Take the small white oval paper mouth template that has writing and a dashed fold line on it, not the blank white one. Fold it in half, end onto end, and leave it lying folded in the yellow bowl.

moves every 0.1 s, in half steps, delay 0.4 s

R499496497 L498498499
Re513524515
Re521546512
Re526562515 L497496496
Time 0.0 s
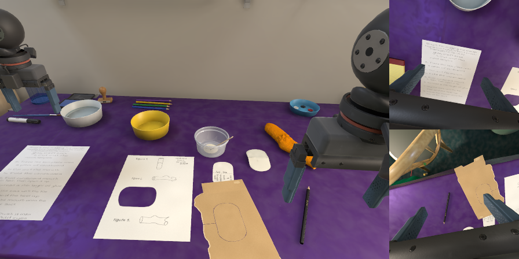C534 R550568303500600500400500507110e556503176 L387580389500600500600500493110e271543342

Re526566515
R496498498e525564517
Re523564516
Re521560521
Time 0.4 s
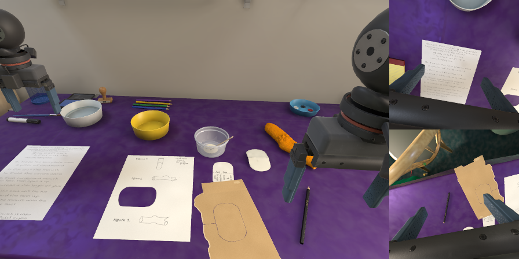C534 R550568303500600500400500507110e558510176 L387580389500600500600500493110e271543342

Re519558520
Re517554519
Re515552519
Re515550520
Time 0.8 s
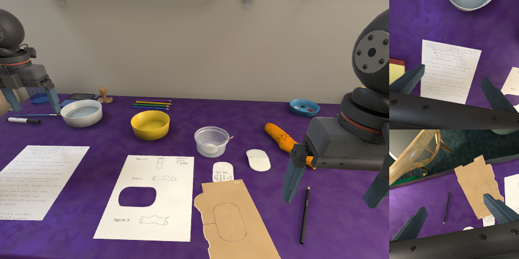C534 R550568303500600500400500507110e562520177 L387580389500600500600500493110e271543342

Re514550522
Re511540523
Re510540520
Re509538522
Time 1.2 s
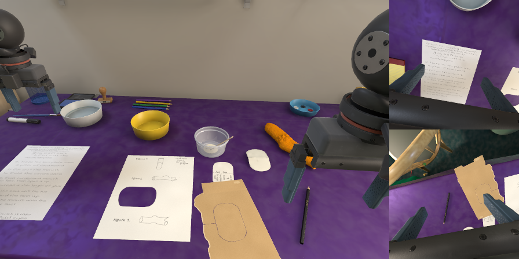C534 R550568303500600500400500507110e564529178 L387580389500600500600500493110e271543342

Re508534520
Re507532521
Re507532517
Re506530519
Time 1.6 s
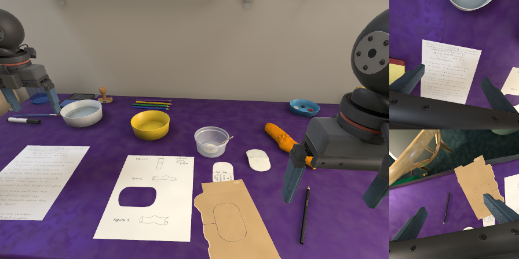C534 R550568303500600500400500507110e566536179 L387580389500600500600500493110e271543342

Re506524516
Re506524516
Re506524516
hold
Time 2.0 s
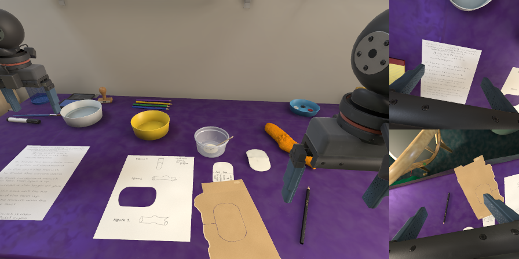C534 R550568303500600500400500507110e567541181 L387580389500600500600500493110e271543342

Re505520518
hold
R498494499e505522518
Re504518515
